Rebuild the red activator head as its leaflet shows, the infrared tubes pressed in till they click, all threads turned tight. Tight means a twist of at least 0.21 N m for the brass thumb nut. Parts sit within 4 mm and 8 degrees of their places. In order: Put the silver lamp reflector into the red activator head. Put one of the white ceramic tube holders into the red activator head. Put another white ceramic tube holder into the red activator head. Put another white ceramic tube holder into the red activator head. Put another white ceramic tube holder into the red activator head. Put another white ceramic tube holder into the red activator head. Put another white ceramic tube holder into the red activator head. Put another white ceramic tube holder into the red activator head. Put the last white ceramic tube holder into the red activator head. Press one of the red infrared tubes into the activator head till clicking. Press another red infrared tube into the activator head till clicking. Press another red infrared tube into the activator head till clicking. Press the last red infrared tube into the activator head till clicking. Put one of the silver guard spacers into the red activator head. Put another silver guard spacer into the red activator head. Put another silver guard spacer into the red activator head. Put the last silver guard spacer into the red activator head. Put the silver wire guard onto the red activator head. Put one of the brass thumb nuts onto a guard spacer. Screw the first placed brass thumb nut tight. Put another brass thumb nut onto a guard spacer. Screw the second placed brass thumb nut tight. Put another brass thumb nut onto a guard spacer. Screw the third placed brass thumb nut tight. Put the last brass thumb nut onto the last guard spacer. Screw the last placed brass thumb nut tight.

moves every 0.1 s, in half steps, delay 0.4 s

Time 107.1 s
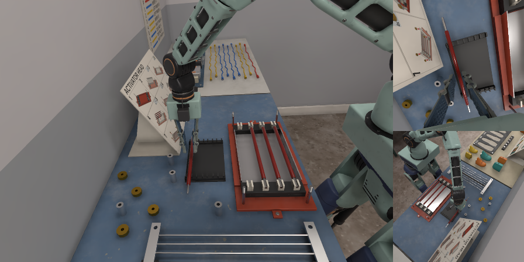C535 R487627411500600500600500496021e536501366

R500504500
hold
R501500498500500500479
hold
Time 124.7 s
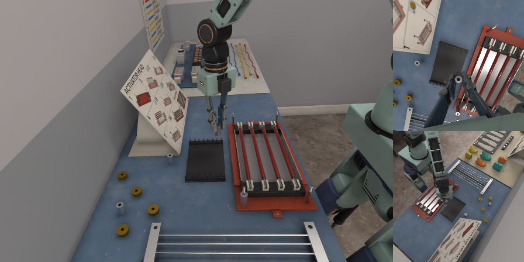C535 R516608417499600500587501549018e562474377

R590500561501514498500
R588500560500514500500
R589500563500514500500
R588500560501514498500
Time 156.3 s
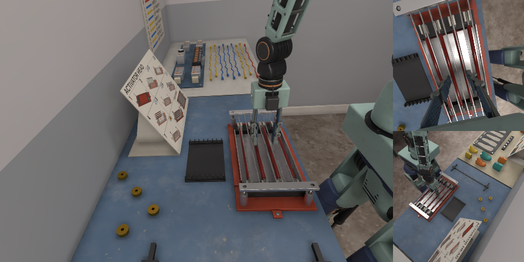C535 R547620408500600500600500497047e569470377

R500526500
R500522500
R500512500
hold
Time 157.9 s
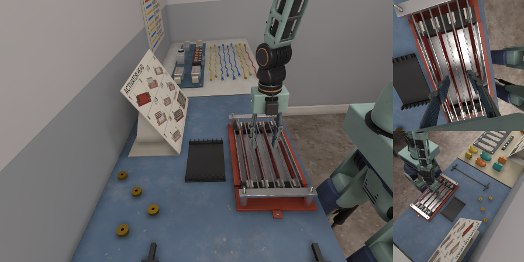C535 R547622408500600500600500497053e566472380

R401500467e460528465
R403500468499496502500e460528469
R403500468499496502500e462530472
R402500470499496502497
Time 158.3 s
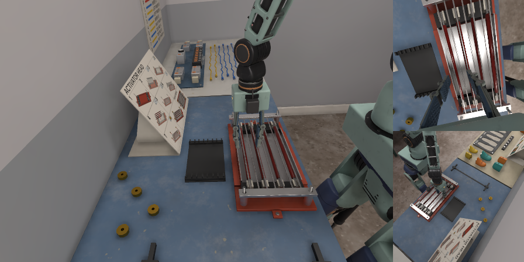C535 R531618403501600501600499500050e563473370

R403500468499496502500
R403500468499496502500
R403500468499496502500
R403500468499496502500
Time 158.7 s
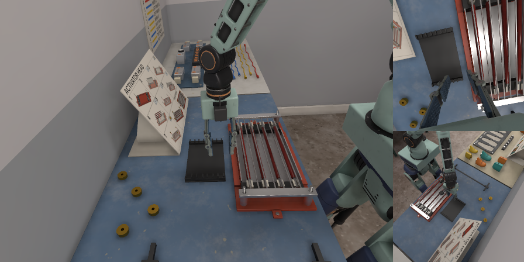C535 R506618395501600500600499503047e552481361

R403500468499496502500
R401500467499496502497
R403500468499496502500
R402502470499496502497
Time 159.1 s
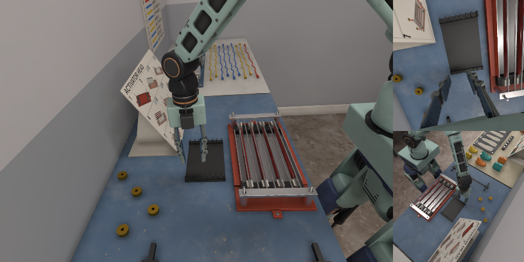C535 R485618388501600500600499506047e543491357

R402506470499496502500
R412518472501496503500
R425534477501496503500
R448544486
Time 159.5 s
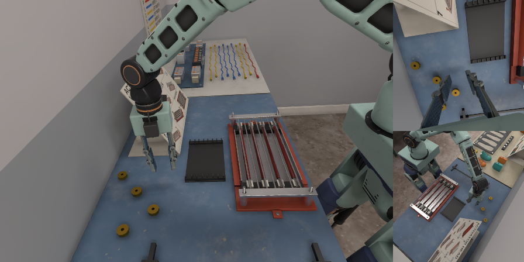C535 R466618382501600500600499508043e537500356

R472542493
R490528498
R497512501
hold
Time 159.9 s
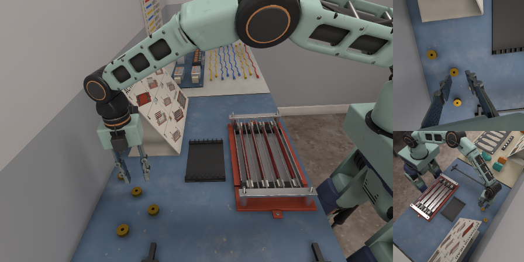C535 R448624376502600501599498511043e526522357

hold
hold
R501514503
R500530504499500502500
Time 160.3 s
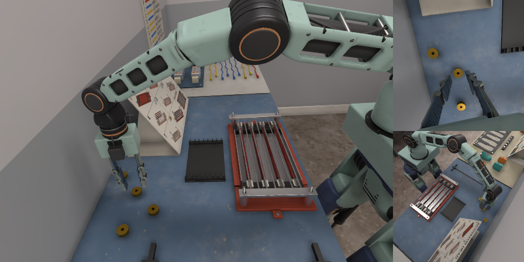C535 R446628376500600500599499511043e525525358

R500538504
R499534502
R500520500
hold
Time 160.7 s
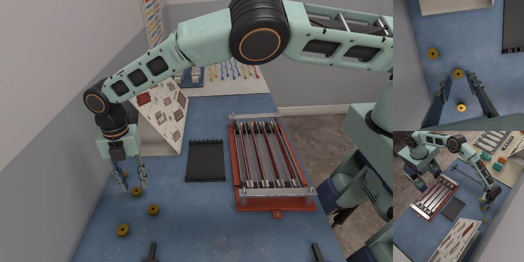C535 R446631376500600500599500511043e525526358

R500500500
R500500500500500500478
hold
hold
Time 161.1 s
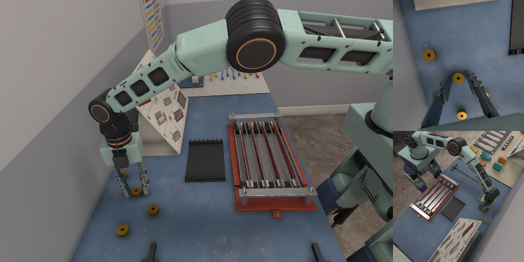C535 R446636377500600500599500511043e524529359

hold
hold
hold
hold
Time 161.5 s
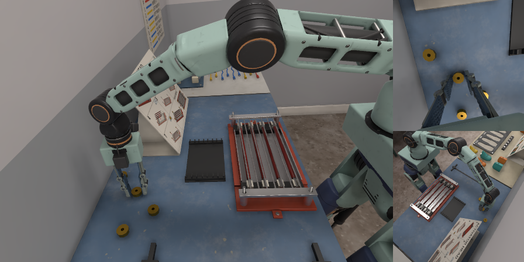C535 R446636377500600500599500511032e524529359

hold
R500482500
R500460500
R505432504
R515414510
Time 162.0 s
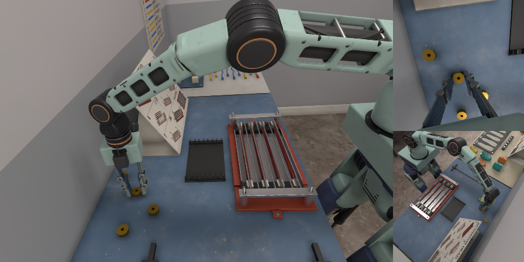C535 R446636377500600500599500511031e524529359

R534412522
R557422535499498497500
R576454547499496497500e540420503
R589480557e541428505
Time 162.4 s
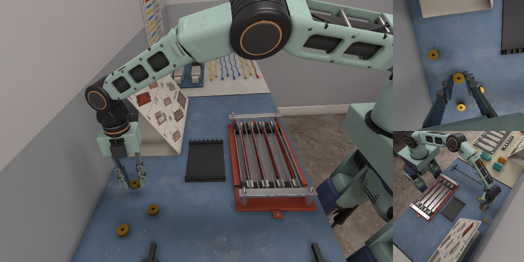C535 R447625377499600500599501511031e526523358

R594496561501498498500
R594498561501496498500
R594500561501496498500
R595498559501496498500
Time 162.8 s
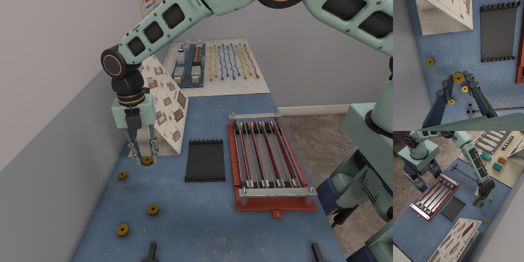C535 R463612387499600500599501513031e536501359

R595498559501496498500
R593500558501496498500
R594500561501496498500
R594500561
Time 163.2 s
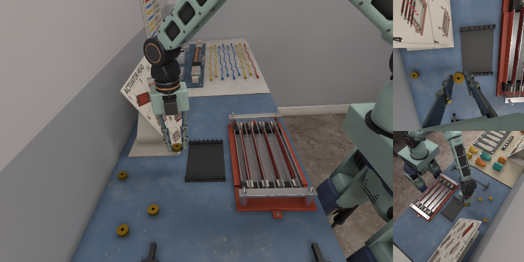C535 R481612399499600500599501516031e542491363

R594500561499496497500
R592500560
R592498560500496500500
R593498558500496500500
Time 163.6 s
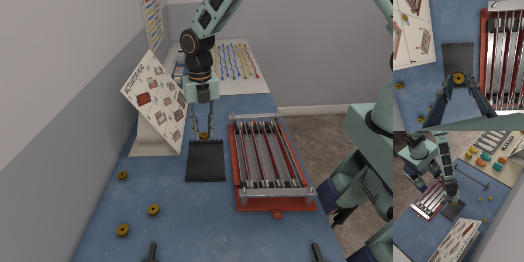C535 R502612412499600500598501519031e551482370

R595500559501496498500
R594500561
R591500557501498498500
R593500558501496498500
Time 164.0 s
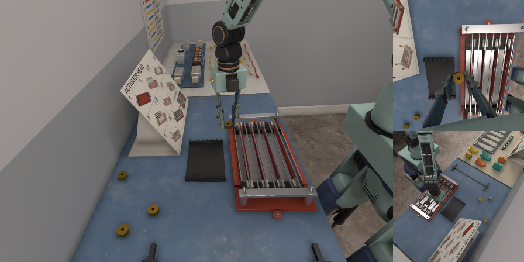C535 R525611426499600499598501522031e561475381

R592500560500496500500
R591498559500496500500
R591500557
R581504551501498498500
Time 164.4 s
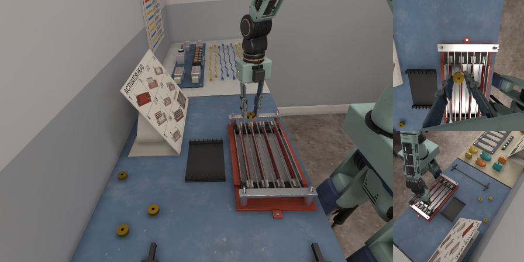C535 R546612439500600500597500525031e569473390

R560510539501498498500
R536512523
R515508510
hold
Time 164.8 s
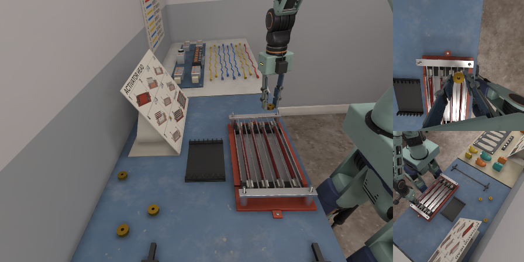C535 R566612452499600499596501527031e576472399

hold
hold
R502508501
R504516501498498499500
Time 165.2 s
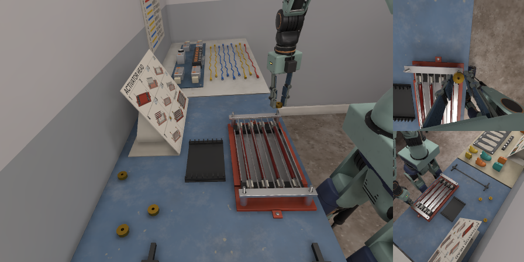C535 R571614455500600499596500527031e577474403

R502520501
R500518500
R500510500
hold
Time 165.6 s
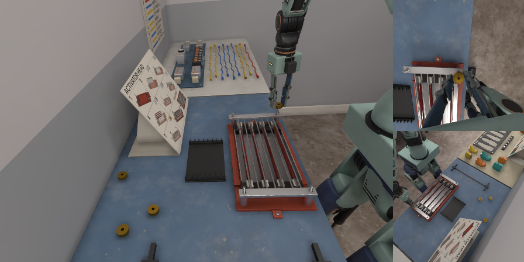C535 R571615455500600499596500527031e577474403

hold
R500506500
R500512500
R500516500
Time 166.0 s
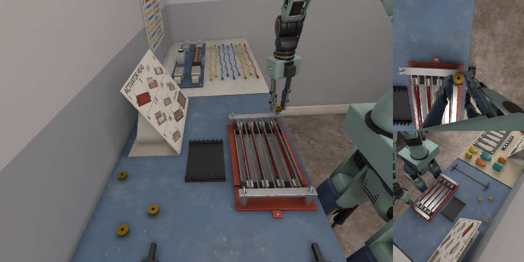C535 R571618455500600499596500528031e576476406

R500514500500508500500
R501508498500544500500
R501504498500582500500e467512487
R501504498501600498500
R501504498501604498500
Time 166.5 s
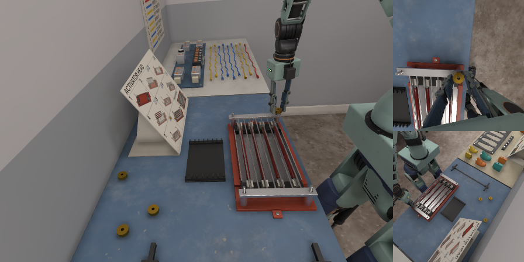C535 R571621455500600499596500527031e575477408

R501504498499602497500
R500504500499604497500
R498504499500604496500
R498504499500604496500
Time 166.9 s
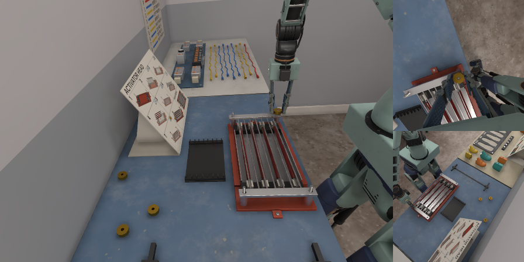C535 R571621455500600499597500477031e569479405

R500504500501604498500
R500504500501604498500
R500504500499606497500
R500504500501604498500
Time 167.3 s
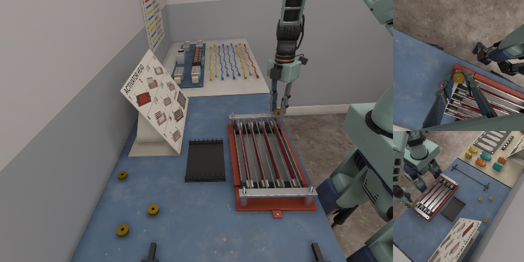C535 R571621455500600499545499411031e559484400

R499504502501604498500
R499504502499604497500
R499502502500604496500
R499502502501604496500
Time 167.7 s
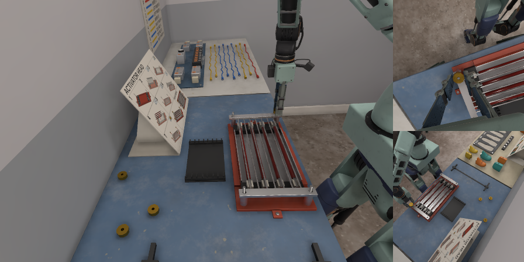C535 R571621455500600499469499405031e552488397

R499502502501606498500e466536482
R499502502501598498500
R499502502501560496500
R499502502501522498500
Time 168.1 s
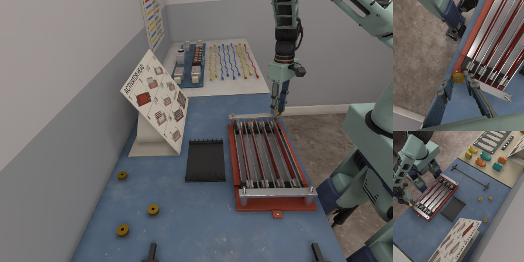C535 R571621455500600498412499453031e545495394

hold
hold
R499502502501500498510
R499502502501500498509
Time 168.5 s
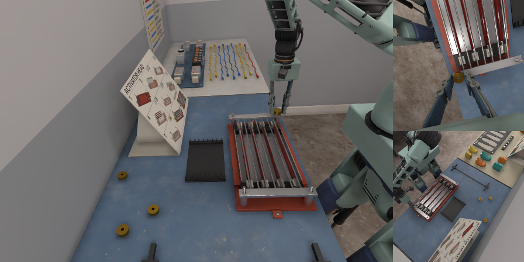C535 R571621455500600498400500508031e541499392

hold
hold
R502500501500474500500
R502500501499432502500
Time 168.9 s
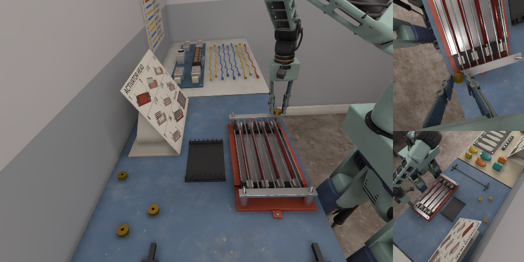C535 R571621455501600498400501509034e541499392

R500500500499404502500
R500500500499394502500
R500500500499392502500
R500500500501390503500e529472514
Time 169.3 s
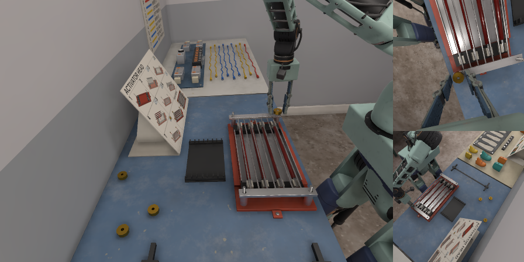C535 R571622455501600498400501494040e543497393

R498500499501392503500
R499500497499394502500
R500498500499394502500
R500498500499392502500
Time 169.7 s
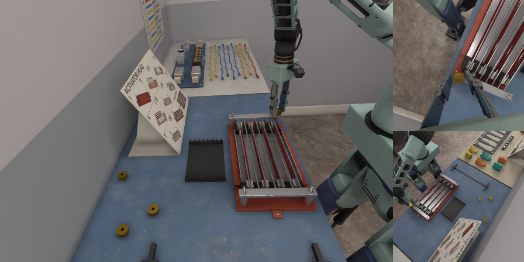C535 R571622455501600499435499424040e549491396

R500500500499394502500
R500500500499394502500
R500500500499392502500
R500500500499392502500
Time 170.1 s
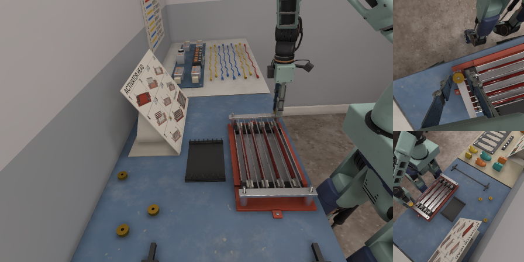C535 R571621455500600499510499401040e557485400

R500500500499394502500
R500500500499394502500
R501500498499394502500
R500500500499392502500
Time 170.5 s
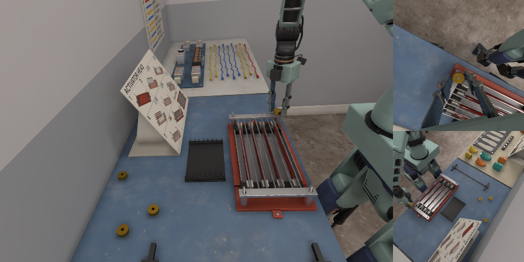C535 R571621455500600499573499432040e564482403

R500500500499394502500
R500500500499394502500
R501500498499394502500
R500500500499394502500
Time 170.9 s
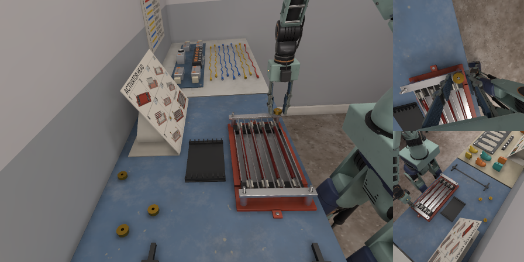C535 R571622455500600499599500517040e574478408

R500500500499394502500
R500500500499394502500
R500500500499392502500
R500500500499394502500
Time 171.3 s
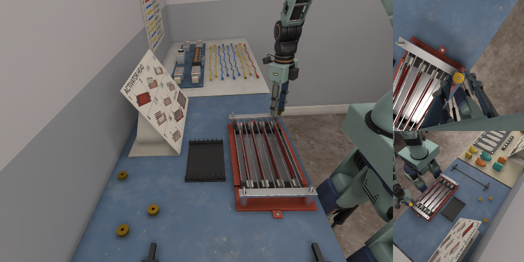C535 R571622455500600499556501583040e581477411

R500500500499394504500
R500500500499394504500
R500500500499394502500
R500500500499394502500e524502510
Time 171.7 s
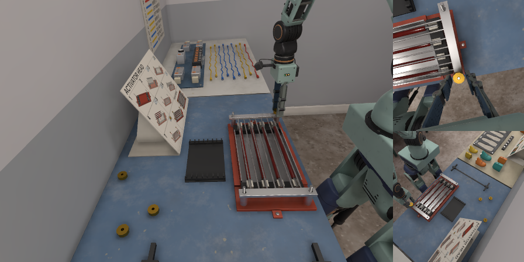C535 R571622455501600499477502597040e588476415

R501500498499394502500
R501500498499394502500
R500500500499394502500
R500500500499392502500
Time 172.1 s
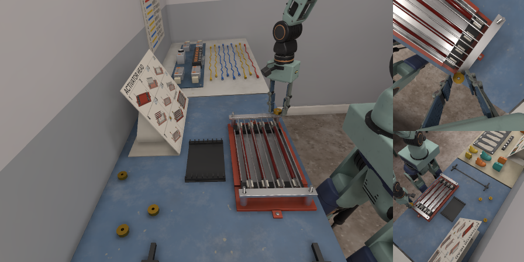C535 R571621455501600498419501559040e594476417

R500500500499392504500e562514529
R501502498499392504500e589526542
R501500503501420503500e577526535
R499500502501462503500
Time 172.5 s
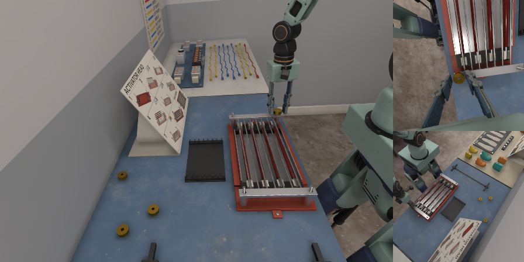C535 R571621455501600499404501473040e602477421

hold
R500500500
R500500500498502499480
hold
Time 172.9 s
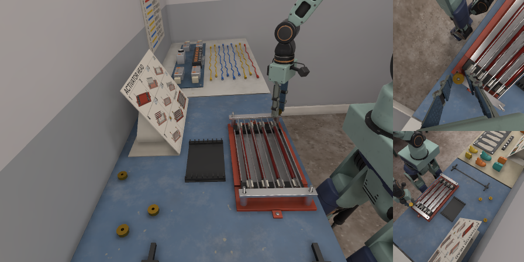C535 R571621455501600499442500418040e616482427

hold
hold
hold
hold
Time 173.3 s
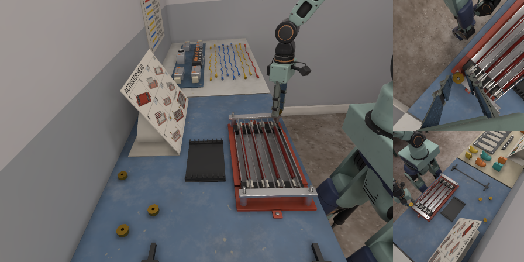C535 R571621455501600499443499418036e616482427

hold
hold
R499500497501546498500e498498499
R499500497501592498500
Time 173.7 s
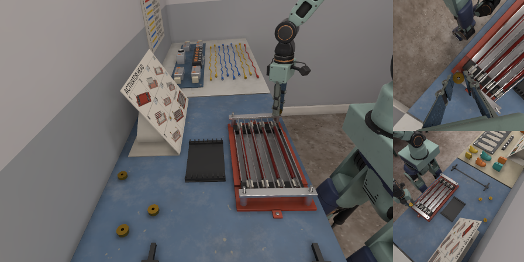C535 R571621455501600499443499418030e616482427

R499500497501608498500
R499500497501606498500
R500500500501608498500
R500500500501610498500
R500500500500608496500
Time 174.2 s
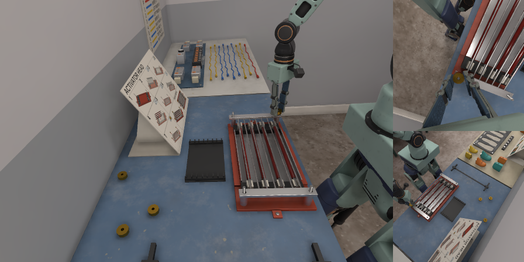C535 R571622455501600499409500459029e613481426

R500500500500606496500
R500498500500606496500
R502498501500606496500
R502498501500606496500
